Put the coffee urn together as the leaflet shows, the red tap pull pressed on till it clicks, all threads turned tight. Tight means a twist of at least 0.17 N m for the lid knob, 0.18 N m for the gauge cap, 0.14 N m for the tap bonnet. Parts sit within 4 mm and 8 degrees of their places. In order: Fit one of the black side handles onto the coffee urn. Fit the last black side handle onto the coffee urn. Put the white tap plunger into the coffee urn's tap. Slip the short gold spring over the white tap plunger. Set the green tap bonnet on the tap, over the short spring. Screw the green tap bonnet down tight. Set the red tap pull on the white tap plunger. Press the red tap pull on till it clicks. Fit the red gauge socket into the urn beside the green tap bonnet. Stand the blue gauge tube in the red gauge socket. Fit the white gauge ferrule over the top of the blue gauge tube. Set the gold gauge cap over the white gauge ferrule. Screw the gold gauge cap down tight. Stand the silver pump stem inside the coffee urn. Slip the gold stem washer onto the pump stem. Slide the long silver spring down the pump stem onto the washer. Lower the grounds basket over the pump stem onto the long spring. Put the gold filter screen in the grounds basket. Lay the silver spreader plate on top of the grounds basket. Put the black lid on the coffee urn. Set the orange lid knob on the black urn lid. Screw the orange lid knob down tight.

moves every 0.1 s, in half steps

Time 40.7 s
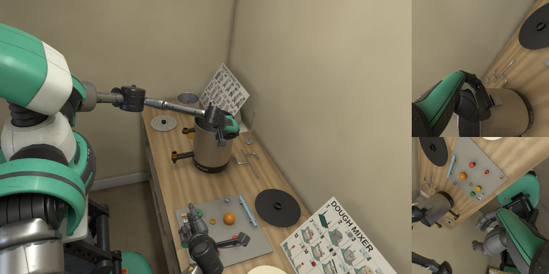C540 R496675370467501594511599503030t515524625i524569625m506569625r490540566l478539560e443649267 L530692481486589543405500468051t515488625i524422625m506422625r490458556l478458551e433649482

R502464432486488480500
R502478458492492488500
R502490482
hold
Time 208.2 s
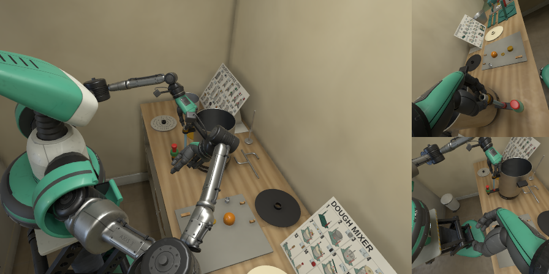C540 R481656400433571479511537592029t515525624i524569625m506569625r490540566l479539560e487632309 L485694501501600500425501566011t515467624i525441626m506440625r490460564l479460557e387661514

Lr500500497l501500498
L500500500500496500500t501489497i498508498r500500497l501500498
L500500500502484498500r500500497l500500498
L500502500502476498500t501488496r500500497l500500498
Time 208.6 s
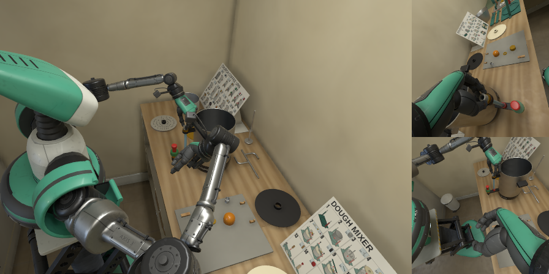C540 R481656400433571479511537592029t515525624i524569625m506569625r490540566l479539560e487632309 L485694501501600500422501563011t515467625i525441626m506440625r490460561l479460555e386661514

L500504500502472498500m500504498r500499497l500500498e476492506
L500506500502472498500t502486496i498509497m500505498l500499498
L500506500500472500500t504485496m500506498r500499498l500499498
L500508500500472500500r500499498
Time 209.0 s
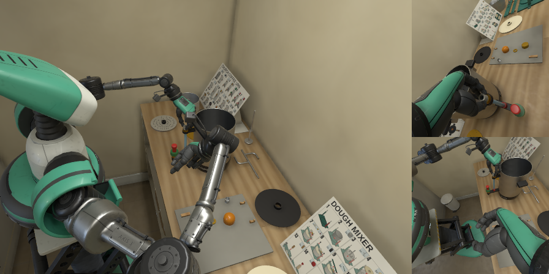C540 R481656400433571479511537592029t515525624i524569625m506569625r490540566l479539560e487632309 L485695501502600501412501547011t513467624i525442626m506440625r490459558l478459552e382660515

L502508502500472500500l500499499
L500508502500478500500t506485495r500499499
hold
L500508502500496502500
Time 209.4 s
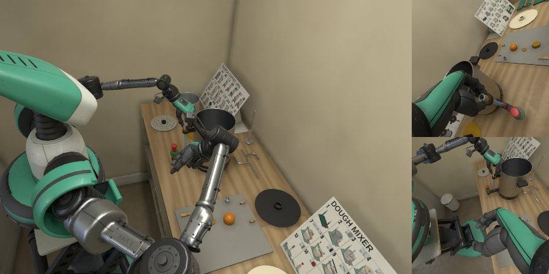C540 R481656400433571479511537592029t515525624i524569625m506569625r490540566l479539560e487632309 L485695501502600501406502534010t512467624i525442626m506440625r490458556l478459551e380660516

Lt507485496m499507497r499499499
hold
hold
L500502500t502489497i498507498m500504499
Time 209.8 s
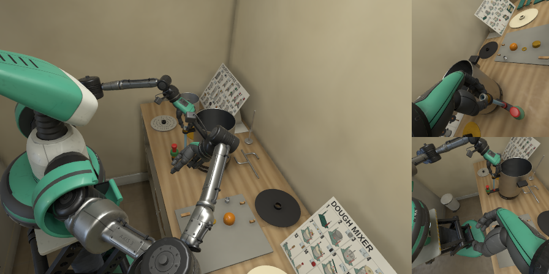C540 R481656400433571479511537592029t515525624i524569625m506569625r490540566l479539560e487632309 L485695501502600501406501533010t517467625i525441626m506442625r490457556l478458551e380660516

L500504500t500496499i499503499m500501500
Lt499500500i500499500m500499500
Lt499501500i500499500m500498500
L500502500t499501499i500498500m500497500
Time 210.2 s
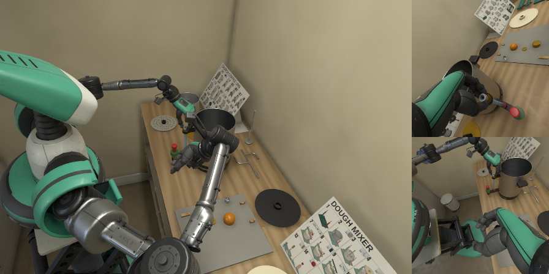C540 R481656400433571479511537592029t515525624i524569625m506569625r490540566l479539560e487632309 L485696501502600501406501533014t516469625i525440626m506441624r490457556l478458551e380660516

L500498500t500502500i500497500m500496501
L500486500t500505500i500493500m500492501r500501501l500501501
L500474500t500507500i500489499m501488501r500501502l500500503
L500476500t499504499i499493499m501493500r500502506l500501503
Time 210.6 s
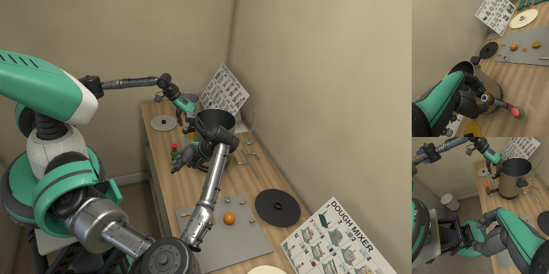C540 R481656400433571479511537592029t515525624i524569625m506569625r490540566l479539560e487632309 L485693501501600501406501533026t516474625i525433626m506433625r490458557l478459552e380659516

Li499498500m500498500r500501504l501502506
Li499501500r501502504
Lr501502503l500500503
Lm500501500r500501503l501500502
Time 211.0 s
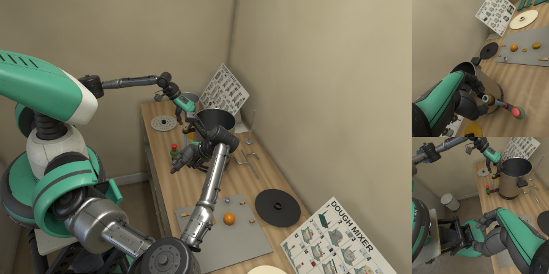C540 R481656400433571479511537592029t515525624i524569625m506569625r490540566l479539560e487632309 L485692501501600501406501533029t515475624i524431625m506430625r490461563l478461558e380659516

L498502488t500506501i500494500m500495500
L498506466500504500500t500512501i500488500m500489500r500499502
L498512436500510500500t500514500i500487500m500486500
L499518408500514500500i500491500
